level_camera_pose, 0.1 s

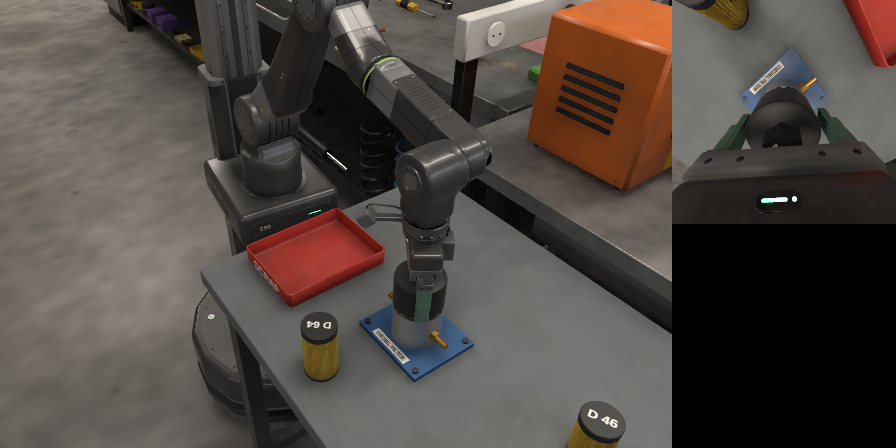R 119 665 669, 0 100 0, 3 0 100, 96. Base. Camera 1592, -1 62 79, 100 2 0
R530666417500600500503500600096 B500500500

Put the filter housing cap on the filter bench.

R529666417500600500503500600056
